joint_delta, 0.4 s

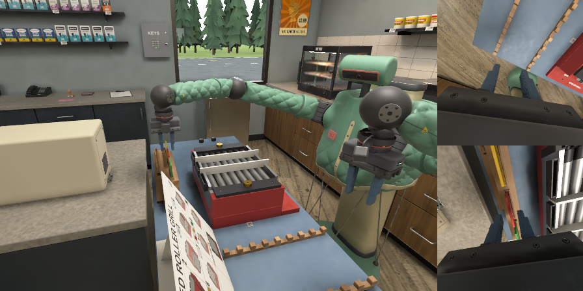R joints 107 12 -101 54 -72 94 -48, 992 -11 220, 0 0 -100, -100 1 0, 30. L joints 114 81 -86 113 105 -113 -130, 582 536 282, 0 0 -100, 24 -97 0, 42. Torso joints 487. Base. Camera 1038 898 613, -26 -88 -40, -96 28 0

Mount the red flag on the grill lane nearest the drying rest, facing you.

R498504500508497492503490 B500500500
